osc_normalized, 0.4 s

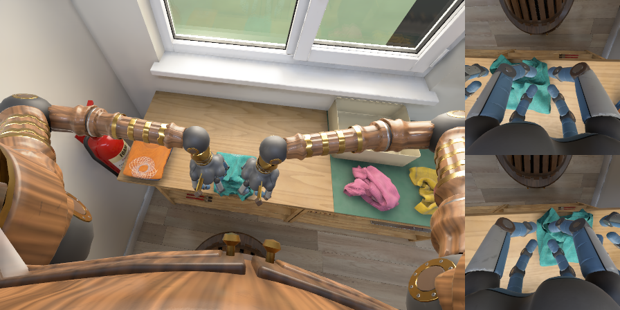R 388 -26 920, -5 12 -99, 71 70 5, 40, tips 0 -29 179, 30 0 179, 0 30 179, -30 0 179. L 382 131 921, -6 -12 -99, -70 71 -4, 40, tips 0 29 179, 30 0 179, 0 -30 179, -30 0 179. Base. Camera 100 11 1709, 46 7 -88, 15 -99 0

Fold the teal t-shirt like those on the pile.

[-0.024, 0.088, -0.200, -0.037, -0.022, 0.000, 0.59, 0.000, 0.000, 0.000, 0.000, 0.000, 0.000, 0.000, 0.000, 0.000, 0.000, 0.000, 0.000, -0.040, -0.107, -0.202, 0.042, -0.024, -0.001, 0.59, 0.000, 0.000, 0.000, 0.000, 0.000, 0.000, 0.000, 0.000, 0.000, 0.000, 0.000, 0.000, 0.000, 0.000, 0.000]
